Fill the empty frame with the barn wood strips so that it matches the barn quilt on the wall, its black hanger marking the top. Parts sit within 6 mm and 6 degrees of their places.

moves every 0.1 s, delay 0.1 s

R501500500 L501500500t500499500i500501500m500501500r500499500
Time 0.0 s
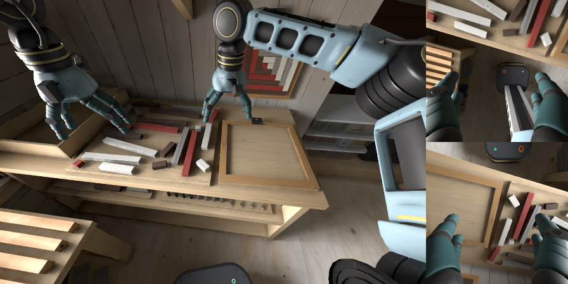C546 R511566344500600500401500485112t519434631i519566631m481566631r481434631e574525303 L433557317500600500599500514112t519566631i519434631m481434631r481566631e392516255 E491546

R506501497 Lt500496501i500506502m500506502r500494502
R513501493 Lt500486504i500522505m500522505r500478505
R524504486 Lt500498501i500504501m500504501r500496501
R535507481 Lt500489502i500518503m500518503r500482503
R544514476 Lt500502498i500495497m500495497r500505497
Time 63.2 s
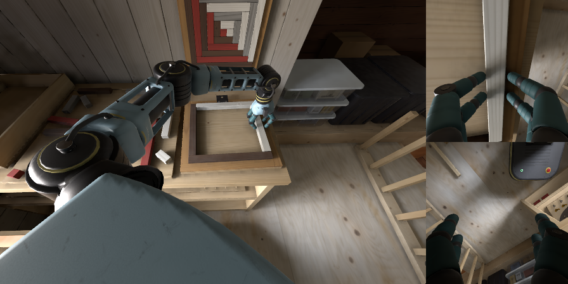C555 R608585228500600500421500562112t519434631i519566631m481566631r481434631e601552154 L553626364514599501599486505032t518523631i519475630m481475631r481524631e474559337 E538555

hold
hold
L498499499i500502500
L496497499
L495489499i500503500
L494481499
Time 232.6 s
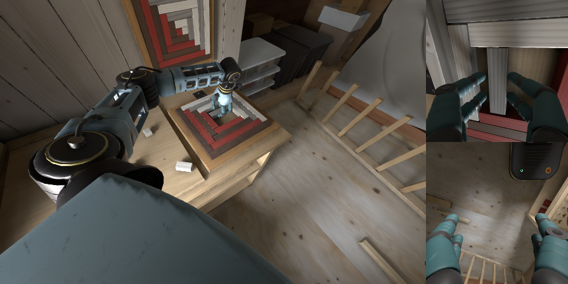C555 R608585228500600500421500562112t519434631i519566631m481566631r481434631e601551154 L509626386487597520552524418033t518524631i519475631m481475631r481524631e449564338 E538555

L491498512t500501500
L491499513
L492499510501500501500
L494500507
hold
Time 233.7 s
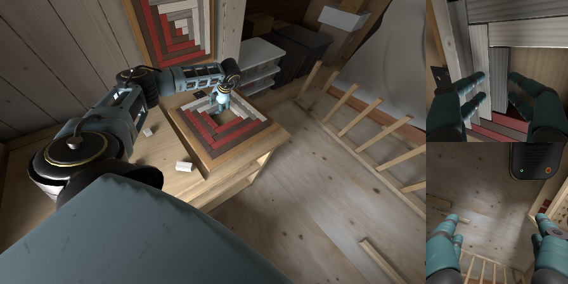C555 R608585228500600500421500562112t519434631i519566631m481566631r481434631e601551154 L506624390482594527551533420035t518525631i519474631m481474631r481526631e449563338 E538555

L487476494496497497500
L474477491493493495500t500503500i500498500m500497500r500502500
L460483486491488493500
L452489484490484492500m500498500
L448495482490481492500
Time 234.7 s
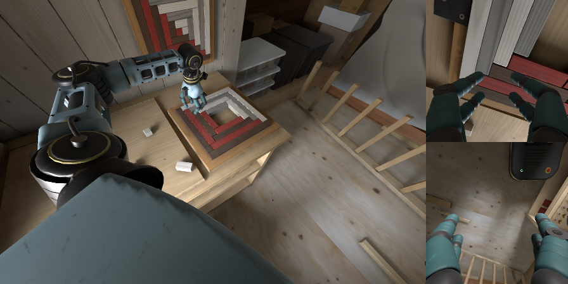C555 R608585228500600500421500562112t519434631i519566631m481566631r481434631e602551154 L474616378497600503582504443040t518528631i519472631m481472631r481528631e417556328 E538555

L440499477497477496500
L438499476498476498500
L437499476498476500500
L436500476499475500500e469479459
L437500476499475500500e473479457
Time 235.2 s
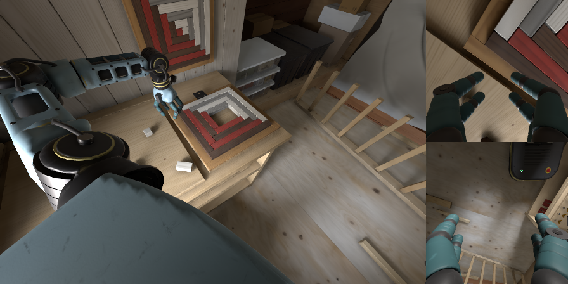C555 R608585228500600500421500562112t519434631i519566631m481566631r481434631e602551155 L452616370500600501595500470040t518528631i519472631m481472631r481528631e403548315 E538555

L437500475500475500500e476480455
L437500475499476500500
L437499475499476500500
L437499475499476500500
L438499476500476501500
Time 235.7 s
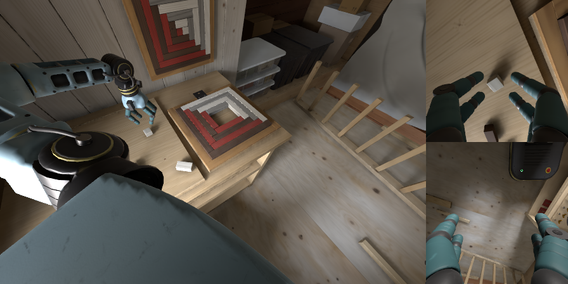C555 R609585228500600500421500562112t519434631i519566631m481566631r481434631e602551155 L423616360501600500600499508040t518528631i519472631m481472631r481528631e392537293 E538555

L438499476500476501500e493488463
L438499476500476501500e494493464
L437499476500476500500e496494468
L438500475499476500500e498493473
L437500475499476500500e499495476
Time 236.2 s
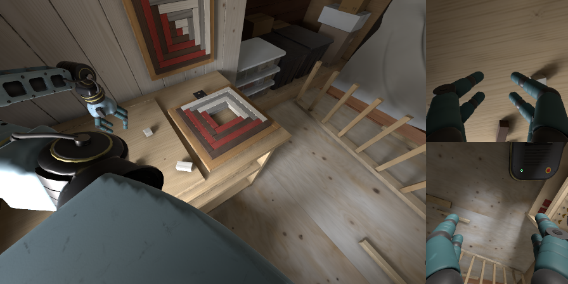C555 R609585228500600500421500562112t519434631i519566631m481566631r481434631e602551155 L397616350501600500591499542040t518528631i519472631m481472631r481528631e390533279 E538555

L438500476499476501500e499498479
L438499476500476501500
L438499476500476501500
L438499476500476501500
L438500476500476501500
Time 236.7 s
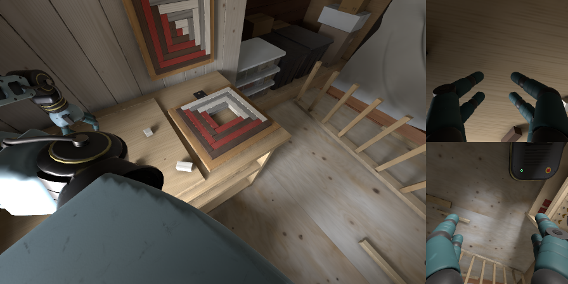C555 R609585228500600500421500562112t519434631i519566631m481566631r481434631e602551155 L371616340501600500571499570040t518528631i519472631m481472631r481528631e390533272 E538555

L438500476500476501500
L438501476500476501500e498512499
L438501476500476501500
L440502476500477501500
L446502479500479501500
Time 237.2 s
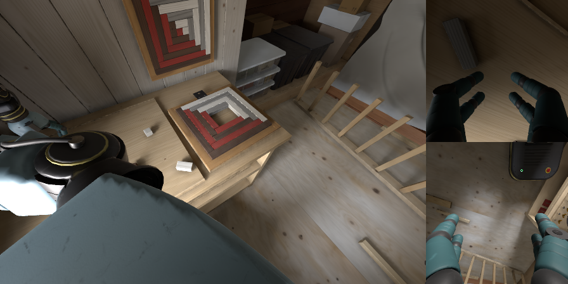C555 R609585228500600500421500562112t519434631i519566631m481566631r481434631e602551155 L345617331501600500543499590040t518528631i519472631m481472631r481528631e389538273 E538555

L454502482500482501500
L465501487500487501500
L474500490499491501500
L485500495
hold
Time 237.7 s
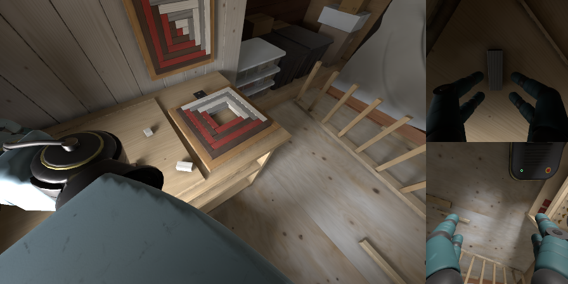C555 R609585228500600500421500562112t519434631i519566631m481566631r481434631e602551155 L331617325501600500526499597040t518528631i519472631m481472631r481528631e388543278 E538555

hold
L500499500500500501500
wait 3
L501500500
hold
L501500501
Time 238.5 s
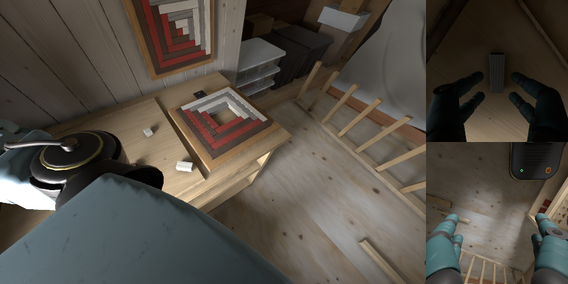C555 R609585228500600500421500562112t519434631i519566631m481566631r481434631e602551155 L330617325500600500525500597040t518528631i519472631m481472631r481528631e388544279 E538555

hold
L501499500
hold
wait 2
L500508500500499500500
L500517499
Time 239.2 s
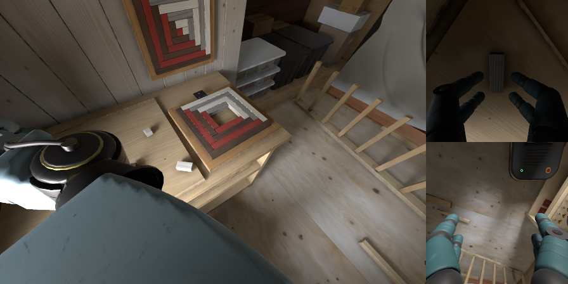C555 R609585228500600500421500562112t519434631i519566631m481566631r481434631e602551155 L330617325500600500525500597040t518528631i519472631m481472631r481528631e388544279 E538555

L500523499
L500523499
L500520500
L501517500t500495500i500506500m500505500r500495500
L501512500
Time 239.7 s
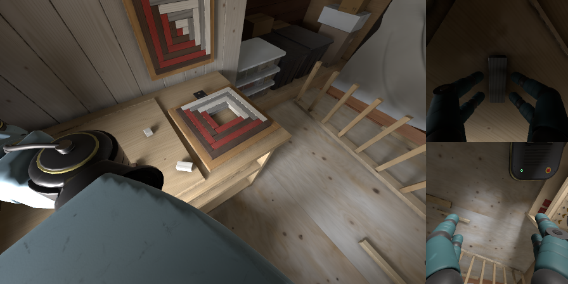C555 R609585228500600500421500562112t519434631i519566631m481566631r481434631e602551155 L330626325501600500524500597040t518528631i519472631m481472631r481528631e389550281 E538555

Lt500495500i500506500m500505500r500495500
Lt500495500i500506500m500505500r500495500
Lt500496500i500506500m500505500r500495500
Lt500501500i500501500m500505500r500495500
Lt500497499i500506498m500505498r500495498
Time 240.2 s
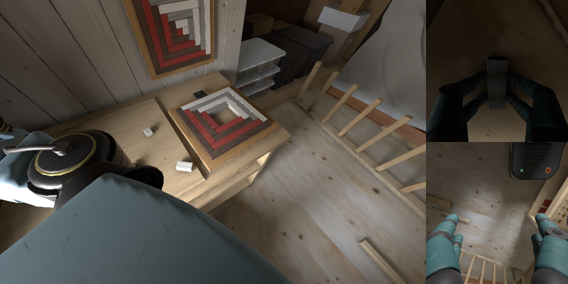C555 R609585228500600500421500562112t519434631i519566631m481566631r481434631e602551155 L330629325500600500524500597027t518522631i519479632m481478631r481522632e389551282 E538555

Lt500492498i500514495m500512496r500488496
Lt500486496i500520492m500519493r500481493
L500495500t500487495i500520492m500519493r500480492
L500486500
L506475501t500488496
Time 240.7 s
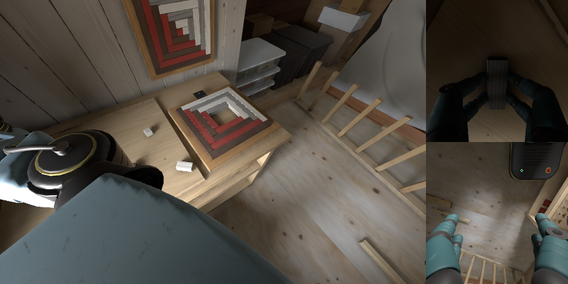C555 R609585228500600500421500562112t519434631i519566631m481566631r481434631e602551155 L330628325500600500524500597024t518520630i519480631m481480631r481520631e389550282 E538555

L515466503i500520492
L530465508500502501500e501466474
L547472513500505500500e502468473
L560483518500507500500
L568492521500508499500
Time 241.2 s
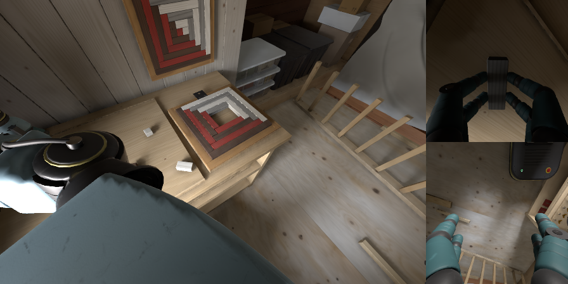C555 R609585228500600500421500562112t519434631i519566631m481566631r481434631e602551155 L343616329499600500528501596024t518520630i519480631m481480631r481520631e389537273 E538555

L571497521500508499500
L571499521500508499500
L571500521501508499500e504486498
L571500521501508498500e503490503
L572500521500508498500e502494508
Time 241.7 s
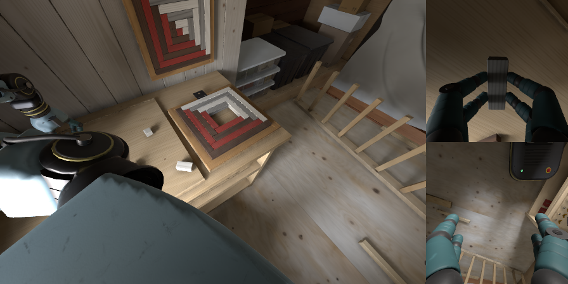C555 R609585228500600500421500562112t519434631i519566631m481566631r481434631e602551155 L369615337498600500538501593024t518520630i519480631m481480631r481520631e391530270 E538555

L572500521500508498500e502494514
L571500521500508499500e501498519
L571500521500508499500e501500523
L571500521500508499500e501503527
L571500521500508499500e502506532
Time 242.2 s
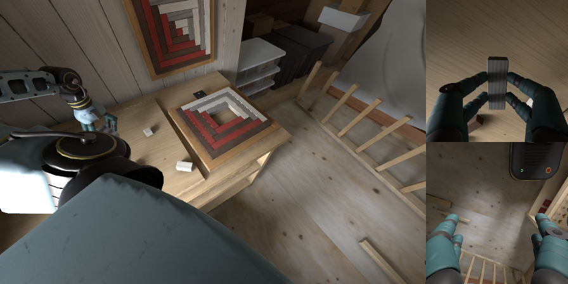C555 R609585228500600500421500562112t519434631i519566631m481566631r481434631e602551155 L398615345499600500548501588024t518520630i519480631m481480631r481520631e391528276 E538555

L570500521500508499500e503509536
L570500521500508499500e504514539
L570500521500508499500
L570500521501508499500
L569500521501508499500
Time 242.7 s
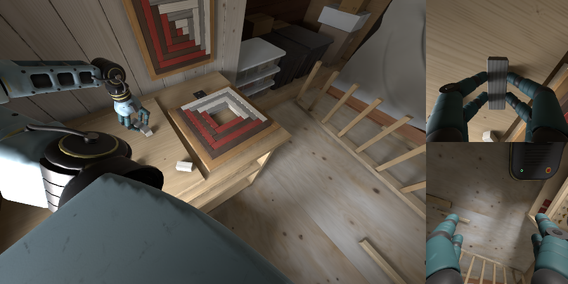C555 R609585228500600500421500562112t519434631i519566631m481566631r481434631e602551155 L427615354499600499558501582024t518520630i519480631m481480631r481520631e393531290 E538555

L569500520501508499500
L569500520500508499500
L570500520500508499500
L570500520500508499500
L570500520501508499500
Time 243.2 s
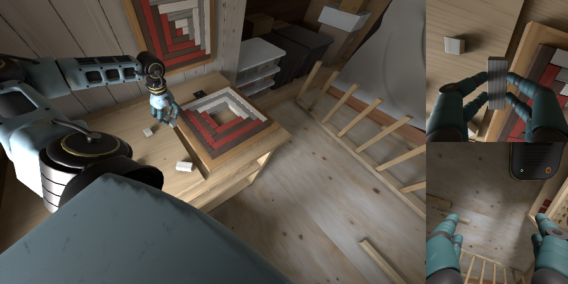C555 R608585228500600500421500562112t519434631i519566631m481566631r481434631e602551155 L459615364500600499568501574024t518520630i519480631m481480631r481520631e403546314 E538555

L569499520501508500500
L570499520501508500500
L569500520501508500500e556531537
L570500520501508499500e560523533
L569502520501508500500e564519528
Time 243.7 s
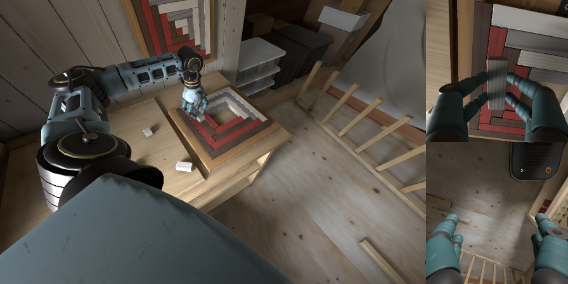C555 R608585228500600500421500562112t519434631i519566631m481566631r481434631e602551154 L487616372500600499575501566024t518520630i519480631m481480631r481520631e424561331 E538555

L569505520501509500500
L565507519502508500500
L557507517502507499500
L545505514502505499500
L533503510501504499500
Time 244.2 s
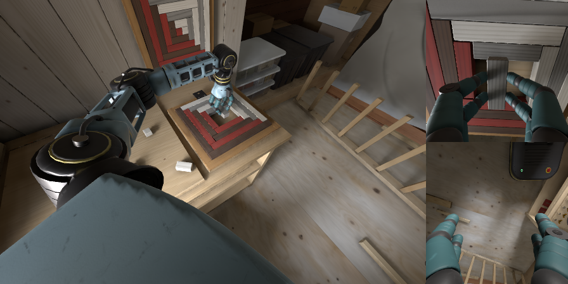C555 R608585228500600500421500562112t519434631i519566631m481566631r481434631e601551154 L511618379499600499582501558024t518520630i519480631m481480631r481520631e445565337 E538555

L521501507
hold
L503499502
hold
L499499500501500500500
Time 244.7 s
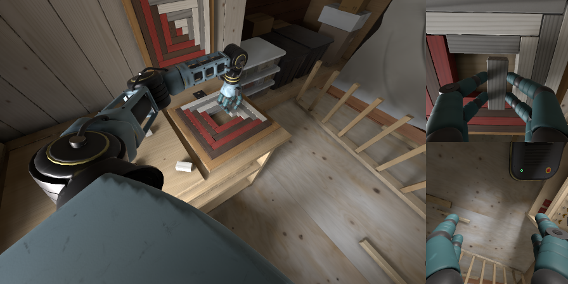C555 R608585228500600500421500562112t519434631i519566631m481566631r481434631e601551154 L519618382500600499583500556024t518520630i519480631m481480631r481520631e456566338 E538555

hold
L499500499
L499504499
L498509499501499500500
L498513500
L499515500
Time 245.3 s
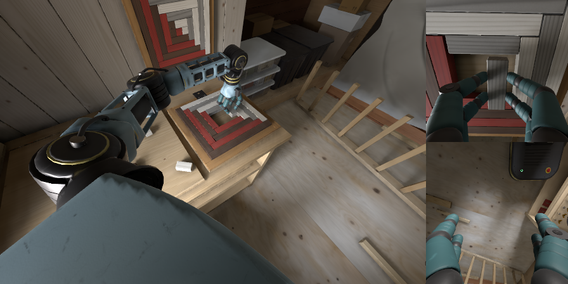C555 R608585228500600500421500562112t519434631i519566631m481566631r481434631e601551154 L519620382500600500583500556024t518520630i519480631m481480631r481520631e456566338 E538555

L499515499t500489497m500519492
L499514499
L499511499
L499509500
L499506499
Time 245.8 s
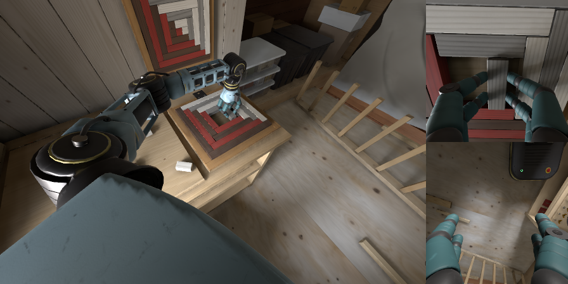C555 R608585228500600500421500562112t519434631i519566631m481566631r481434631e601551154 L519626382499600501583500556024t518521631i519480631m481480631r481520631e456568338 E538555

hold
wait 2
Lt500494498i500510497m500510497r500490497
L498500499500500499500t500499500i500499500m500499500r500499500
L497499498504500493500t500502500i500498500m500498500r500502500
L496497498509500486500t500504500i500497500m500497500r500504500
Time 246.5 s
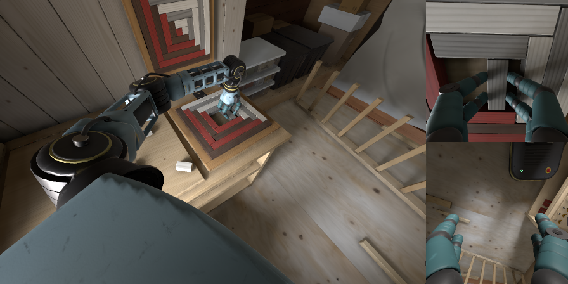C555 R608585228500600500421500562112t519434631i519566631m481566631r481434631e601551154 L519627382500600501583500556025t518521631i519480631m481479631r481521631e456569337 E538555

L496496498512500481500i500498500r500503500
L498495499513500480500
L503495502510500484500i500497500m500498500r500501500
L509496505507500488500r500501500
L513498507
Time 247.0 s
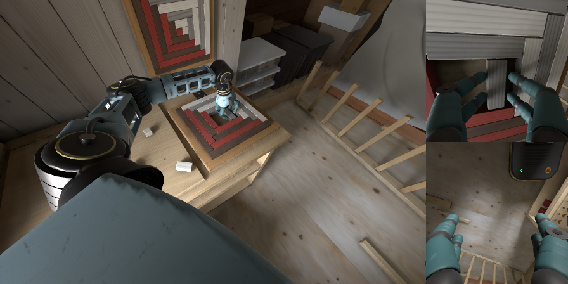C555 R608585228500600500421500562112t519434631i519566631m481566631r481434631e602551154 L519626382522596515580474554033t518525631i519476631m481476631r481524631e441570335 E538555

L513499508
L510499506
L507499504
hold
hold
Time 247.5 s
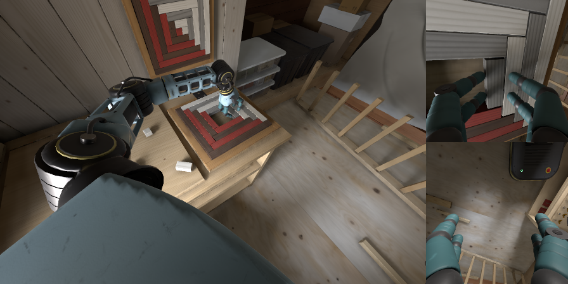C555 R608585228500600500421500562112t519434631i519566631m481566631r481434631e601551154 L524625385527595518578468554035t518525631i519474631m481474631r481525631e443570336 E538555

hold
hold
L498499499
L497497498
L497491498i500501499
L498485498500500501500i500501500
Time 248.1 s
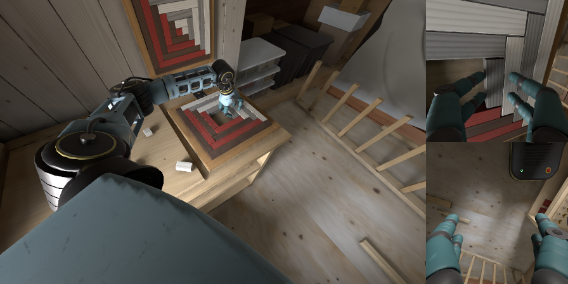C555 R608585228500600500421500562112t519434631i519566631m481566631r481434631e601551154 L523625384527595518578468554035t518525631i519474631m481474631r481525631e442570336 E538555

L499482499497500505500
L500483500494500509500
L501484501491500513500
L501484501490500515500
L501484500490500515500
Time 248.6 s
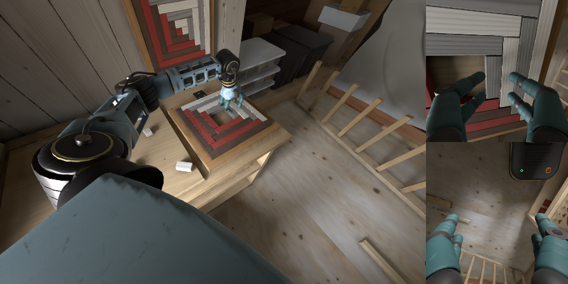C555 R608585228500600500421500562112t519434631i519566631m481566631r481434631e602551154 L523619385517598511581479555034t518525631i519475631m481475631r481525631e447568337 E538555

L500485499492500513500
L500488499494500510500
L500492499496500508500
L500495499
hold
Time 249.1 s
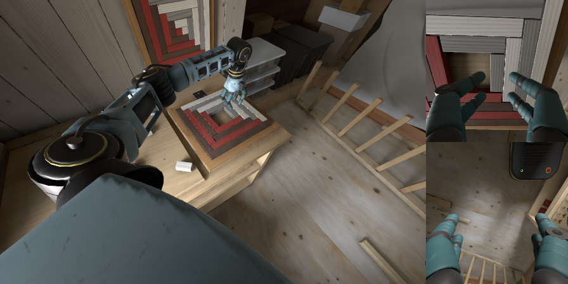C555 R608585228500600500421500562112t519434631i519566631m481566631r481434631e601551154 L523614384501600501583499556034t518525631i519475631m481475631r481525631e461563339 E538555

hold
hold
hold
hold
L498500500
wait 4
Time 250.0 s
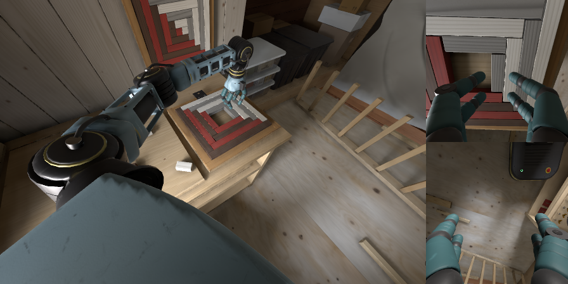C555 R608585228500600500421500562112t519434631i519566631m481566631r481434631e601551154 L523614384500600501583500556034t518525631i519475631m481475631r481525631e461563339 E538555

B502496506
B507489517
B512480531
L502500499 B517472543
B522466554
B527460564
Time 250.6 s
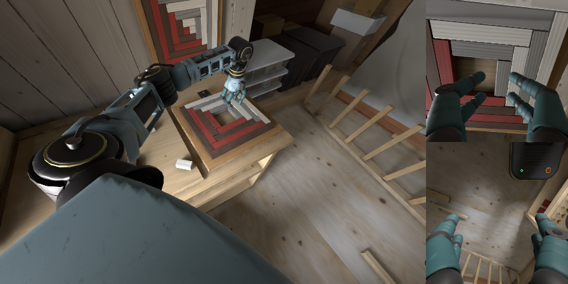C555 R609585228500600500421500562112t519434631i519566631m481566631r481434631e606551157 L523614384500600501583500556034t518525631i519475631m481475631r481525631e462563338 E538555

B530456571
B532452577
B534450581
B535449583
B534450581
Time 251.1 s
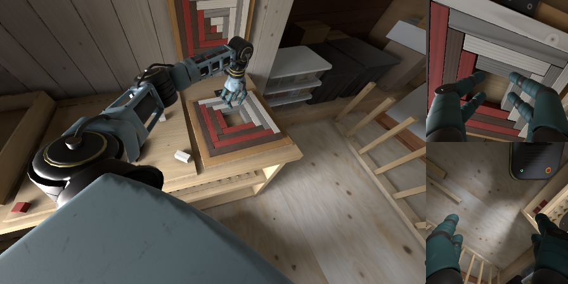C555 R608585228500600500421500562112t519434631i519566631m481566631r481434631e607551158 L523614385500600501583500556034t518525631i519475631m481475631r481525631e461564338 E538555

B533452578
B531455572
B527459565
B522465556
B518472546
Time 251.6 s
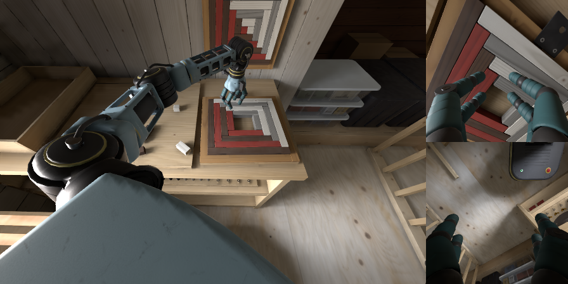C555 R608585228500600500421500562112t519434631i519566631m481566631r481434631e604551156 L522614384500600501583500556034t518525631i519475631m481475631r481525631e460563338 E538555

B513479533
B508487520
hold
L498498497500500500500
hold
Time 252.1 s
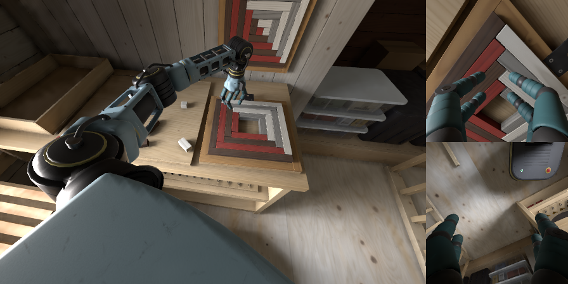C556 R608585227500600500421500562112t519434631i519566631m481566631r481434631e600552153 L522614384500600500583500556034t518525631i519475631m481475631r481525631e460563337 E538555

hold
hold
hold
hold
hold
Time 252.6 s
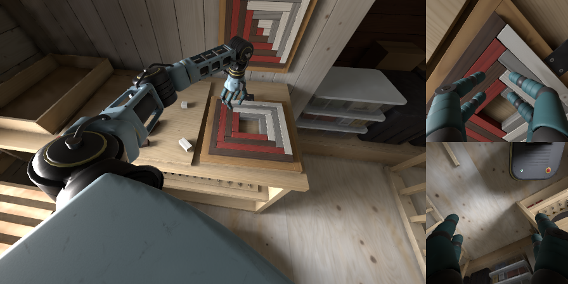C556 R608585227500600500421500562112t519434631i519566631m481566631r481434631e601552153 L523614384500600500583500556034t518525631i519475631m481475631r481525631e461563338 E538555

hold
hold
L491499496500501500500t500503500i500497500m500497500r500503500
L481499494500504500500
L466499490500508500500
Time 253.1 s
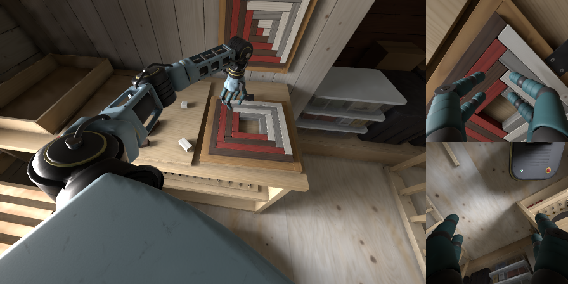C556 R608585227500600500421500562112t519434631i519566631m481566631r481434631e601552153 L521614383500600500583500556037t518527631i519474631m481474631r481526631e460563338 E538555

L455500488500513500500
L445500486500518500500
L437500484499522500500
L432499482499524500500
L430499482499524500500
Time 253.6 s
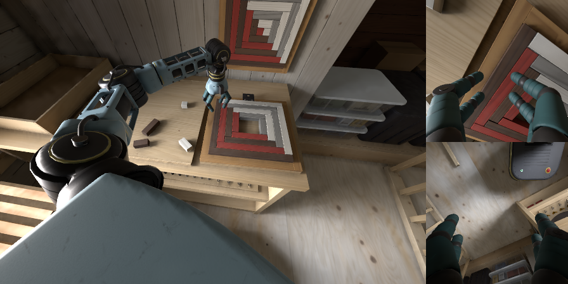C556 R608585227500600500421500562112t519434631i519566631m481566631r481434631e601552153 L501614379500600501593499536040t518528631i519472631m481472631r481528631e440563336 E538555

L430499482499524501500
L430499482499524501500
L430499482499524501500
L430499482499524501500
L430500482499524501500
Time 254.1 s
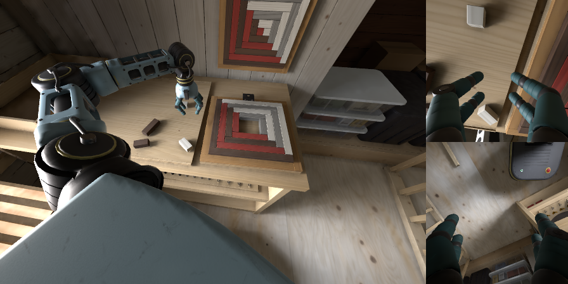C556 R608585227500600500421500562112t519434631i519566631m481566631r481434631e601552153 L470614371500600501600500499040t518528631i519472631m481472631r481528631e411553322 E538555

L430502482499525500500
L430505482499524500500
L431507483499524500500
L438507484500521501500e481478465
L447506487500518501500
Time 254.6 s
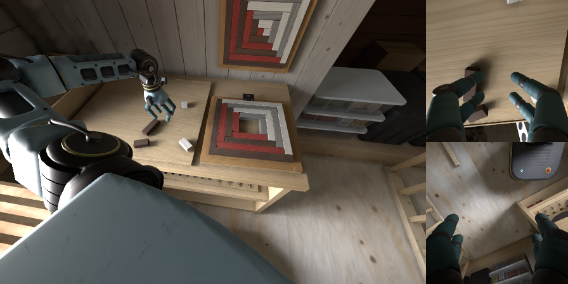C555 R608585227500600500421500562112t519434631i519566631m481566631r481434631e602552153 L442616365500600500594500466040t518528631i519472631m481472631r481528631e398539305 E538555

L460503489500513500500
L471502492500509500500
L483500495500505500500
hold
hold
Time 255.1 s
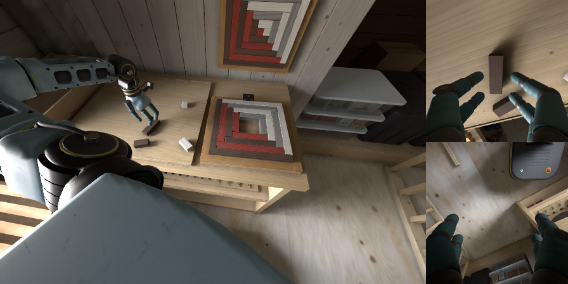C555 R609585227500600500421500562112t519434631i519566631m481566631r481434631e602552153 L430617362501600500589500454040t518528631i519472631m481472631r481528631e395536298 E538555

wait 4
L501499498
hold
hold
hold
L500508498
L500517498500499500500
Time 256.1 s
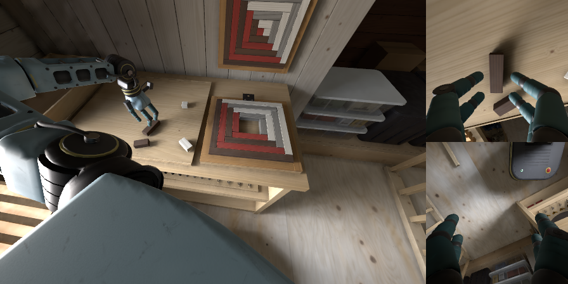C555 R609585227500600500421500562112t519434631i519566631m481566631r481434631e602552153 L430617362500600500589500454040t518528631i519472631m481472631r481528631e395536298 E538555

L500523498
L500523499
L500520499
L501518498t500496500i500505500m500505500r500495500
L501512498
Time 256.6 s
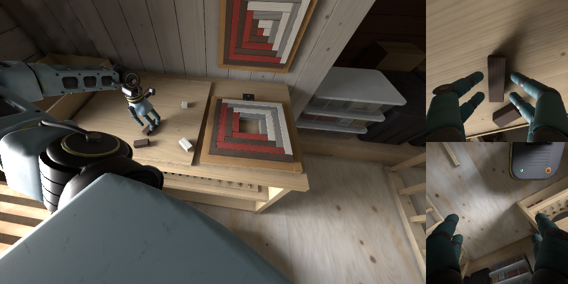C555 R609585227500600500421500562112t519434631i519566631m481566631r481434631e602552153 L430626362500600500589500454040t518528631i519472631m481472631r481528631e396538301 E538555

L500507498t500496500i500505500r500495500
Lt500496500i500505500m500505500r500495500
Lt500496500i500506500r500495500
Lt500496500i500506500m500504500r500495500
Lt500500501i500502499m500501499r500498499
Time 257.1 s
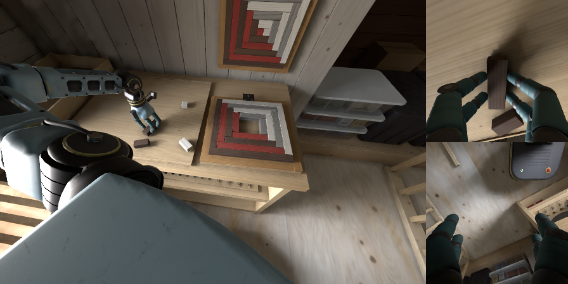C555 R609585227500600500421500562112t519434631i519566631m481566631r481434631e602552153 L430629362500600500589500454027t518522631i519479632m481478631r481521631e396538302 E538555

Lt500496499i500509497m500509498r500491497
Lt500490497i500517494m500516495r500484494
L500494499t500487495i500520492m500520493r500480492
L500485499
L506474499m500518493
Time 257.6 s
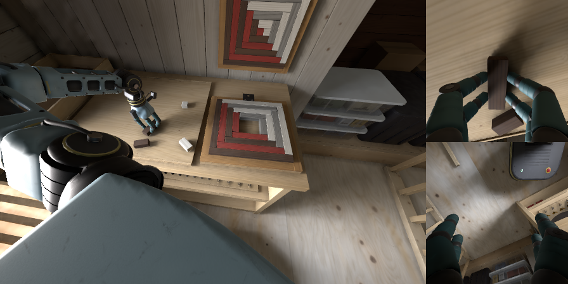C556 R609585227500600500421500562112t519434631i519566631m481566631r481434631e602552153 L430628362500600500589500454024t518521630i519480631m481480631r481520631e396538302 E538555

L515466498500502501500t500489496
L531466498500507500500
L548473498500513500500
L561484497500519500500
L569493497500522500500
